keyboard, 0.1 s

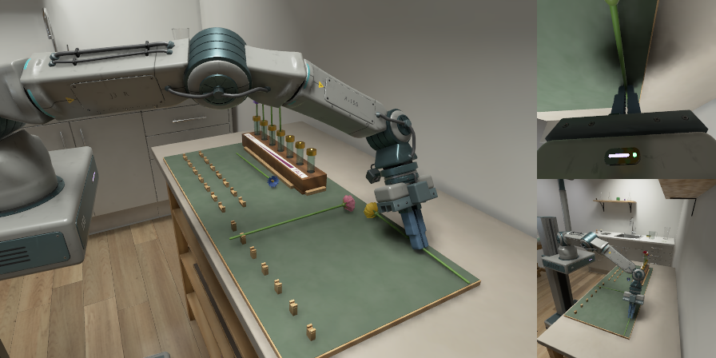R 280 423 572, 24 86 -46, 89 0 46, 3. Base. Camera 1273, -1 44 90, 100 2 0

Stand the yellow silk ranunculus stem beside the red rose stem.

> r3 x3
